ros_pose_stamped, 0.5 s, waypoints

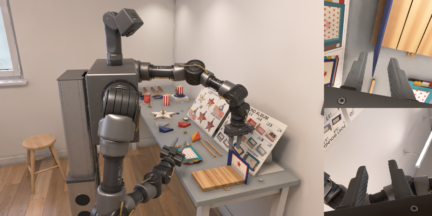R 347 46 168, 57 75 34, -82 51 25, 32. L 618 8 142, 0 0 -100, -99 -14 0, 32. Base. Camera 89 -984 731, 15 93 -34, 99 -15 1
right_pose: {position: {x: 0.3473, y: 0.0461, z: 0.1681}, orientation: {x: -0.186, y: 0.543, z: 0.458, w: 0.679}}
right_gripper: {position: 0.0323}
left_pose: {position: {x: 0.6184, y: 0.0077, z: 0.1415}, orientation: {x: 0.754, y: -0.657, z: -0.001, w: 0.000}}
left_gripper: {position: 0.0319}
base: {forward: 0.0000, left: 0.0000, turn_left: 0.000}

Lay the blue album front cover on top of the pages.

right_pose: {position: {x: 0.3474, y: 0.0463, z: 0.1679}, orientation: {x: -0.183, y: 0.545, z: 0.460, w: 0.677}}
left_pose: {position: {x: 0.6192, y: 0.0075, z: 0.1115}, orientation: {x: 0.754, y: -0.657, z: -0.001, w: 0.000}}
base: {forward: 0.0000, left: 0.0000, turn_left: 0.001}
